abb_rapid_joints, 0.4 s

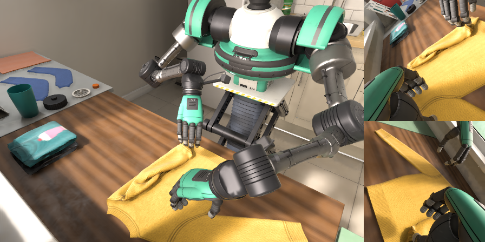R joints 43 32 -54 132 31 -87 35, 391 1 85, 0 0 -100, 81 58 0, 40, tips 15 20 124, 21 74 125, 4 74 125, -12 75 122, -28 77 109. L joints 69 29 -43 63 87 -89 -66, 596 160 103, -1 0 -100, -2 100 0, 49, tips 15 -15 124, 21 -78 125, 4 -79 125, -13 -80 122, -28 -82 110. Torso joints 217. Base. Camera 874 333 563, -64 -51 -58, -63 78 0
T_ROB_R: MoveAbsJ [43.2,32.1,-53.6,131.8,30.6,-87.3,34.8], vmax, fine, tool0;
T_ROB_R: g_MoveTo 39.7;
T_ROB_R: Set_thumb [14.6,19.6,124.4];
T_ROB_R: Set_index [21.0,74.3,125.3];
T_ROB_R: Set_middle [3.6,74.4,125.2];
T_ROB_R: Set_ring [-12.3,74.7,121.6];
T_ROB_R: Set_little [-27.6,76.8,109.4];
T_ROB_L: MoveAbsJ [69.5,29.1,-43.0,63.0,86.8,-89.3,-66.1], vmax, fine, tool0;
T_ROB_L: g_MoveTo 48.8;
T_ROB_L: Set_thumb [15.0,-14.8,124.4];
T_ROB_L: Set_index [21.5,-78.4,125.4];
T_ROB_L: Set_middle [3.7,-78.7,125.4];
T_ROB_L: Set_ring [-12.5,-79.6,121.9];
T_ROB_L: Set_little [-28.0,-81.5,109.7];
Set_torso [217.3];
Set_base [0.0,0.0,0.0];

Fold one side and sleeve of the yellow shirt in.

T_ROB_R: MoveAbsJ [46.7,29.2,-55.1,126.7,39.8,-81.7,20.7], vmax, fine, tool0;
T_ROB_R: g_MoveTo 39.9;
T_ROB_R: Set_thumb [14.7,19.3,124.4];
T_ROB_R: Set_index [20.9,74.3,125.3];
T_ROB_R: Set_middle [3.7,74.5,125.1];
T_ROB_R: Set_ring [-12.3,74.8,121.5];
T_ROB_R: Set_little [-27.5,76.8,109.4];
T_ROB_L: MoveAbsJ [70.0,27.8,-43.4,59.9,86.5,-89.3,-68.7], vmax, fine, tool0;
T_ROB_L: g_MoveTo 49.1;
T_ROB_L: Set_thumb [15.2,-15.1,124.4];
T_ROB_L: Set_index [21.4,-78.1,125.4];
T_ROB_L: Set_middle [3.8,-78.2,125.3];
T_ROB_L: Set_ring [-12.5,-79.4,121.9];
T_ROB_L: Set_little [-27.9,-81.3,109.6];
Set_base [0.1,0.1,0.0];
